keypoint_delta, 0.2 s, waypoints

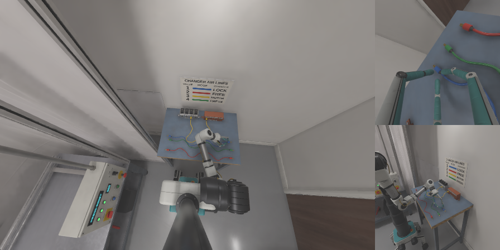R 359 1113 388, 74 67 4, -67 74 -3, 23, tips 0 -18 200, 16 9 200, -15 9 199. Base. Camera 1150, 0 89 45, 100 0 0

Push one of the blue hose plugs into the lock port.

R507508499492508499509489500t500502500i498499500m502499500 B500500500
